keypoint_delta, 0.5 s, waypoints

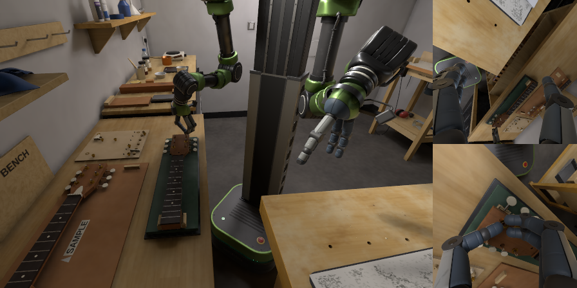R -143 490 825, 14 98 -13, 73 -19 -66, 2, tips 0 -11 129, 12 8 130, -12 9 131. L 226 283 378, -24 96 -17, -78 -29 -56, 126, tips 0 75 145, 12 -74 147, -12 -74 147. Base. Camera 557, -1 56 83, 100 2 0

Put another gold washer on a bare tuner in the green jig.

R496516498503499497497501503t500501499i500499500m500499499 L498500500501501501504498499 B500500500
